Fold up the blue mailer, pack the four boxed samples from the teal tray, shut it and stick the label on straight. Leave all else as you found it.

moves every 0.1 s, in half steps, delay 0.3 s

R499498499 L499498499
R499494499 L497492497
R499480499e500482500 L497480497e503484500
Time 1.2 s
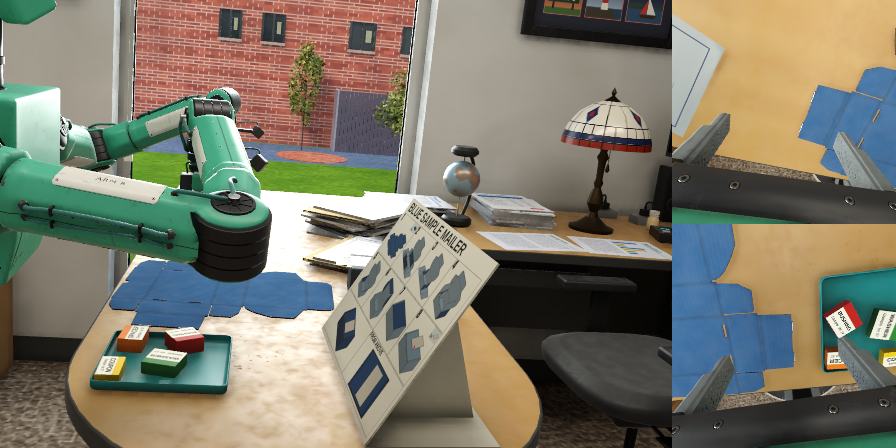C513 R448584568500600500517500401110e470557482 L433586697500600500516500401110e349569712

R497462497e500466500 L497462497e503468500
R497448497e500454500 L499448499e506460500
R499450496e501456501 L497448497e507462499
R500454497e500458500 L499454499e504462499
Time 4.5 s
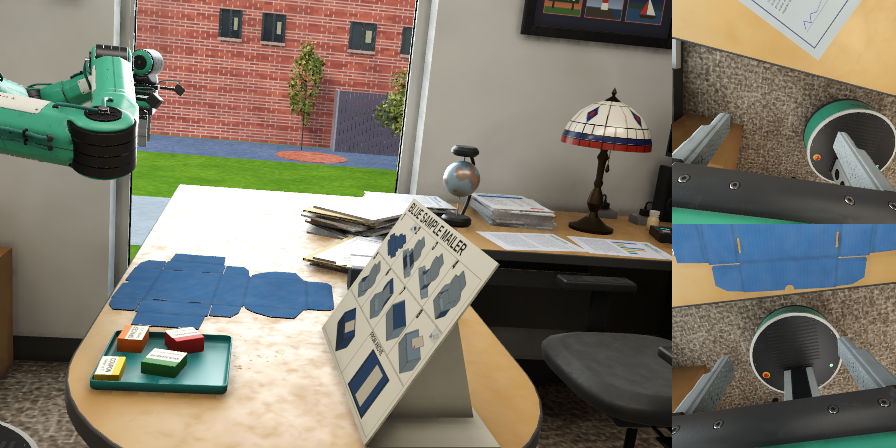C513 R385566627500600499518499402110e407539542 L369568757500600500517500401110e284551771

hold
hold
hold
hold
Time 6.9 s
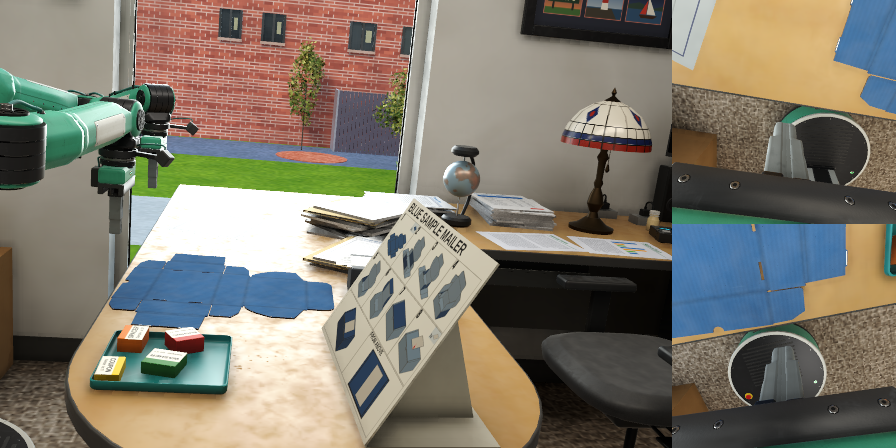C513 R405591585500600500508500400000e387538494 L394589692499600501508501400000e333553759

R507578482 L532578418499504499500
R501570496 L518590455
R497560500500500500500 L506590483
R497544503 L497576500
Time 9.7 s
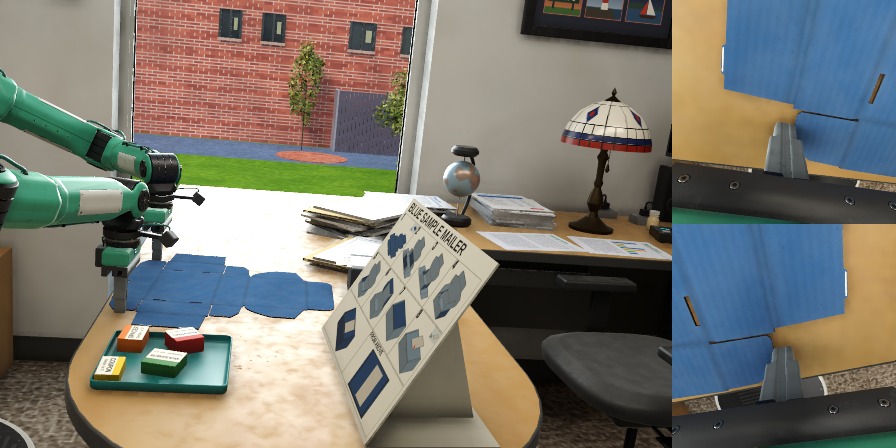C513 R409623577500600499506499400000e381553490 L403623665500600501505501400000e348572740

R494486528 L494484511
R489492547 L491492534e481486527
R488496559 L491498548
R488498559 L489498549
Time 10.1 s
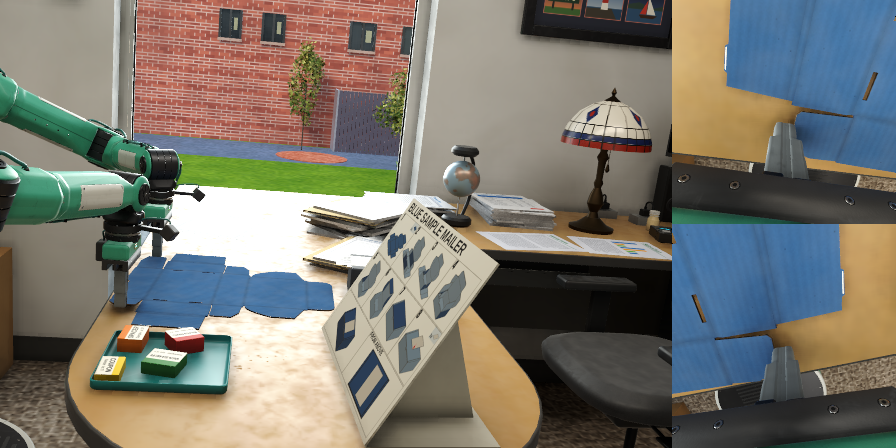C513 R409620578500600499506499400000e383552492 L403620665500600501505501400000e348570740

R489498552 L491498542
R491498542 L491496531
R494490528 L494490514
R495482518 L497482497
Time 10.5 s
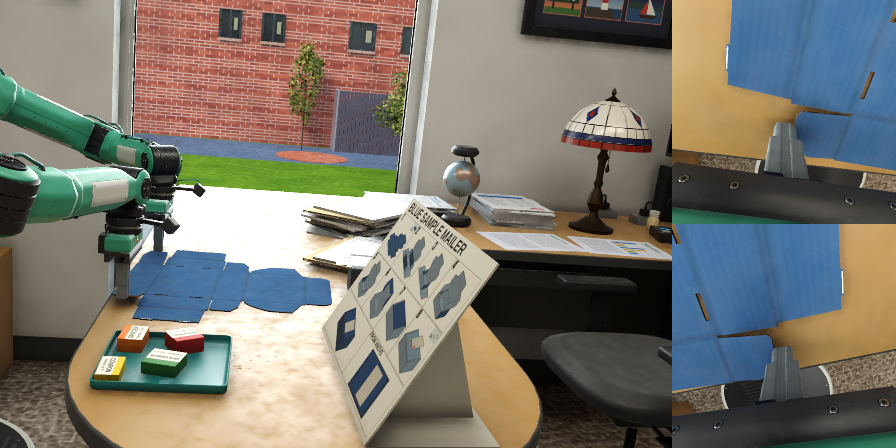C513 R407620588500600499506499400000e388555500 L402620675500600501505501400000e342568747

R497476514 L499476484
R497478511 L499476484
R499492490e496490487 L498490507
R499508470 L497506531
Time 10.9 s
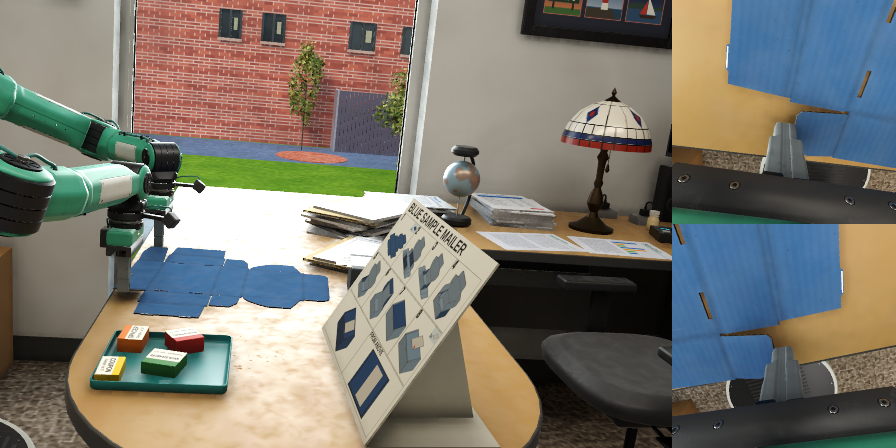C513 R407617593500600499506499400000e390554503 L401618678500600501505501400000e341566749

R499508470 L495508530
hold
hold
L500500500
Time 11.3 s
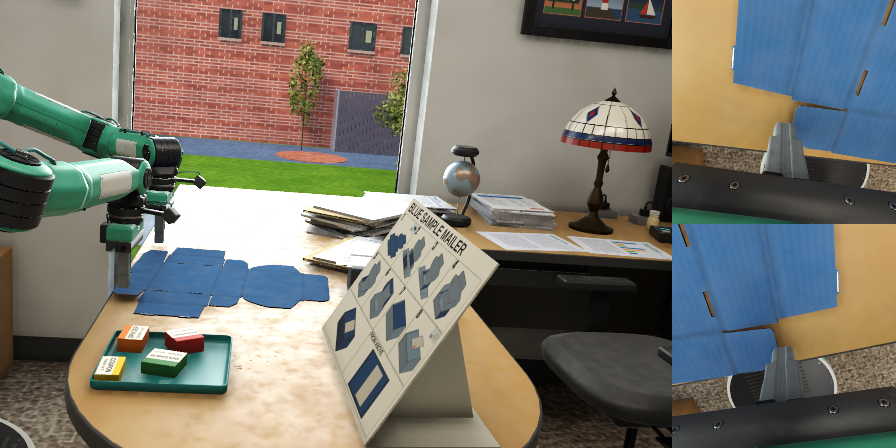C513 R407617590500600499506499400000e388553499 L401617681500600501505501400000e339566751

hold
hold
R497512500 L499510499
R499526501 L500524497
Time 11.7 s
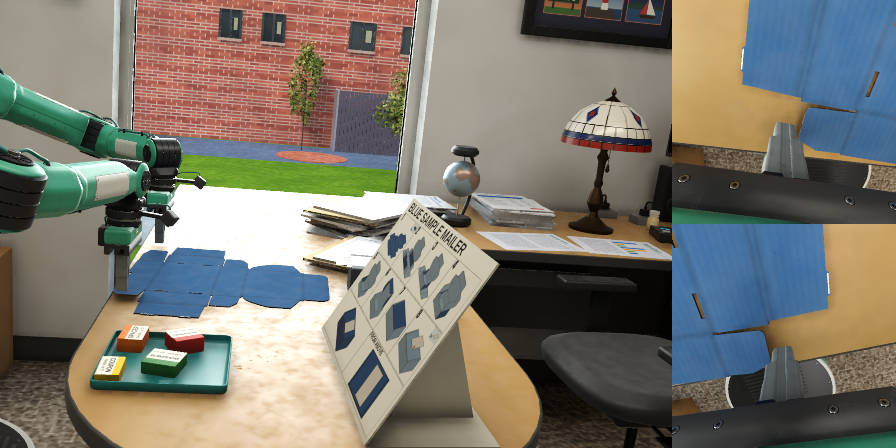C513 R407617589500600500506500400000e388553499 L401617682500600500505500400000e339566751

R499528501 L500528494500502500500
R500520503 L500522494
R498510510 L499512490
R497502517 L499500484
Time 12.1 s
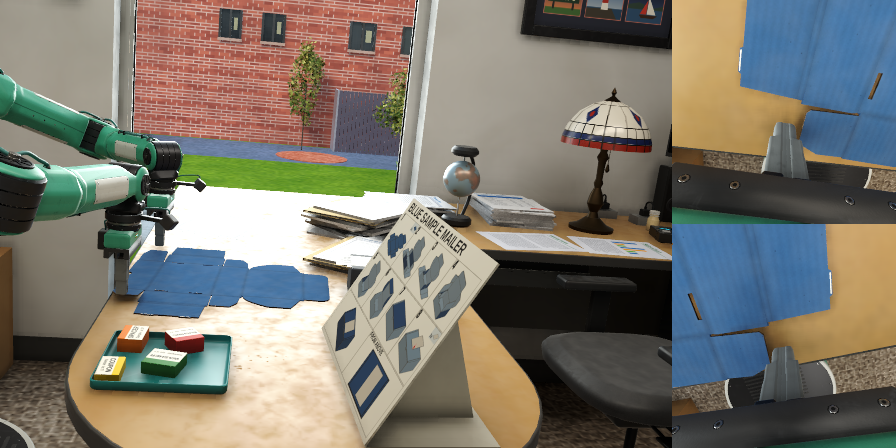C513 R407620589500600500506500400000e388555499 L401621681500600500505500400000e338568750

R497486514 L499486484
R498474510 L500474489
R498468513 L499468484
R498470518 L499468479e519488490
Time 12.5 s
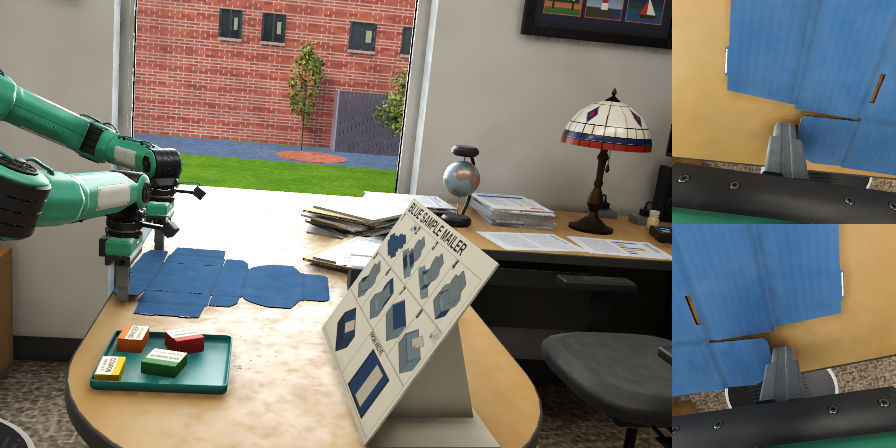C513 R407622592500600499506499400000e389555502 L401623679500600500504500400000e340568749

R498472527 L500472472e523490486
R497476534503500500500 L499476465
R496482542508500500500 L501484458492500500500
R496488548514500500500 L501490449486500500500
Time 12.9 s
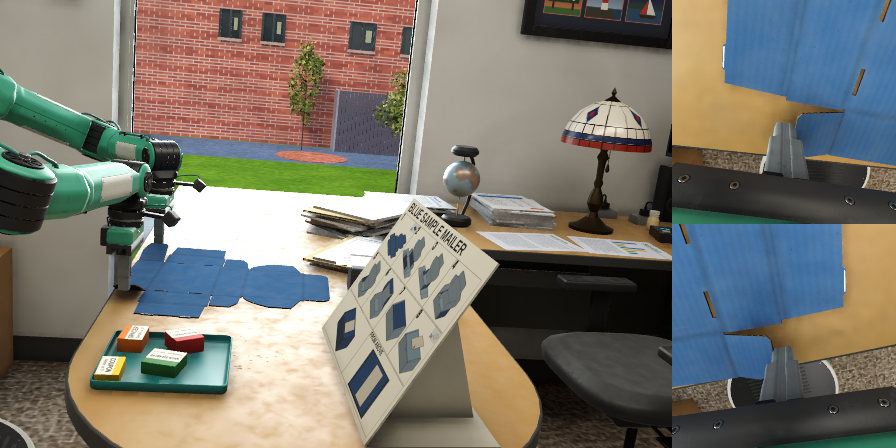C513 R407616594500600499506499400000e391553504 L401617677500600501504501400000e343566748

R496494551518500502500 L502496448483500500500
R495494549520500500500 L499494448482500498500
R494504548520500500500 L498504449479500498500
R495514549520500500500 L498514452480500500500
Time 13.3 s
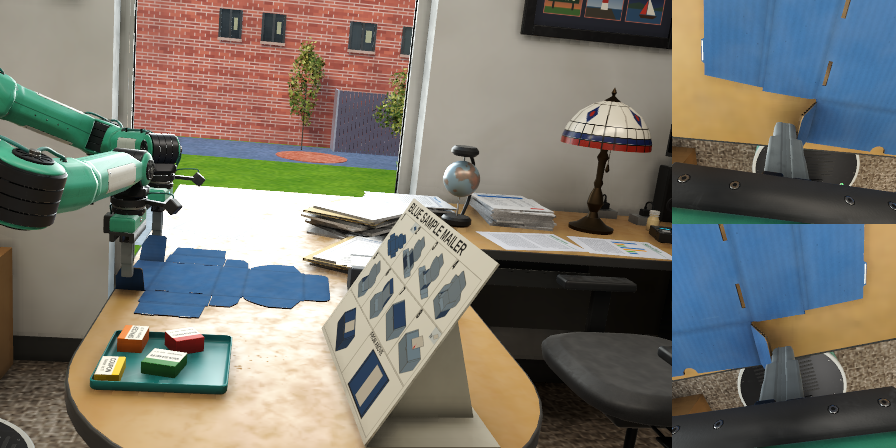C513 R406613603500600505505505400000e393554508 L402613668500600495504495400000e346568744

R496526542518500502500 L501526460483498500500
R497534534516500502500 L501534466484500498500
R497534520511500500500 L499534479490500498500
R498528510507500499500 L499528490493500498500
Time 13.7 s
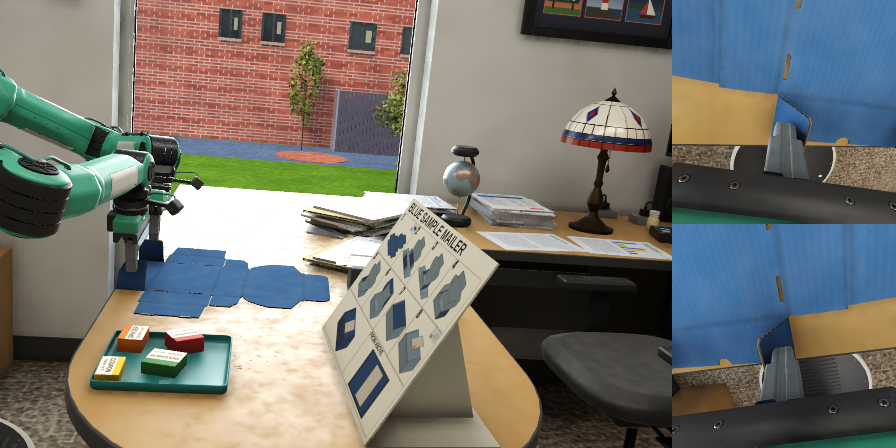C513 R406615613499598519505519402000e392559511 L402615658500598482504482402000e346572741

R499516501 L499518496
hold
hold
hold
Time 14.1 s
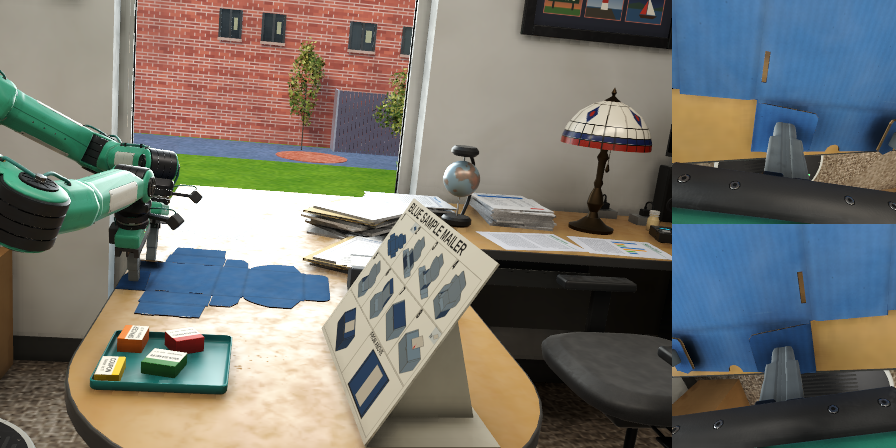C513 R405621617499597526505526404000e391563511 L402622654501597475504474403000e344576741

L499500501
hold
hold
R499494499 L499496501
